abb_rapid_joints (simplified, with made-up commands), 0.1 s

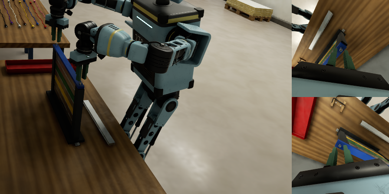R joints 108 40 -93 92 -84 92 -170, 499 -218 343, -1 0 -100, -67 75 1, 21. L joints 107 40 -92 94 95 -92 169, 496 212 342, 1 0 -100, 91 42 1, 21. Torso joints 504. Base. Camera 889 1297 946, -49 -72 -49, -87 46 20
T_ROB_R: MoveAbsJ [108.3,39.9,-92.8,92.0,-83.9,92.1,-169.6], v10, fine, tool0;
T_ROB_R: g_MoveTo 20.5;
T_ROB_L: MoveAbsJ [107.5,40.0,-91.6,93.9,94.9,-91.9,169.0], v10, fine, tool0;
T_ROB_L: g_MoveTo 21.2;
Set_torso [503.5];
Set_base [0.0,0.0,0.0];

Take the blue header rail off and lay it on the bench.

T_ROB_R: MoveAbsJ [109.3,37.8,-92.5,91.4,-82.8,92.7,-158.1], v150, fine, tool0;
T_ROB_R: g_MoveTo 45.5;
T_ROB_L: MoveAbsJ [109.2,40.8,-92.0,98.3,96.4,-92.1,163.1], v200, fine, tool0;
T_ROB_L: g_MoveTo 61.3;
Set_base [-0.2,-0.1,0.0];
